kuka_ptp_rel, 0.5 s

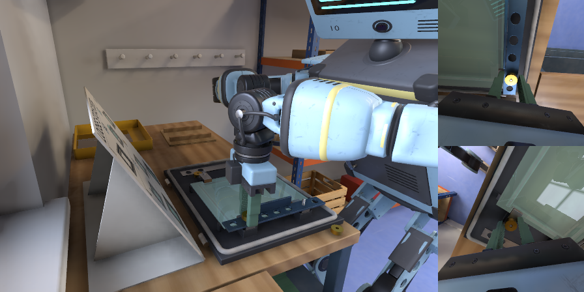R joints 115 41 -77 124 -91 100 126, 418 -150 55, 0 0 -100, 69 72 0, 29. L joints 129 21 -94 86 95 -89 -124, 559 77 58, 1 0 -100, 16 99 1, 29. Torso joints 310. Base. Camera 812 467 372, -41 -84 -35, -90 43 1

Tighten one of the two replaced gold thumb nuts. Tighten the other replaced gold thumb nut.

R: PTP_REL {A1 0.20, A2 0.15, A3 -0.03, A4 -0.17, A5 0.38, A6 -0.21, A7 -61.35}
L: PTP_REL {A1 1.41, A2 -0.15, A3 -1.71, A4 0.12, A5 1.22, A6 1.00, A7 61.17}
SET_torso({t1 -1.0})
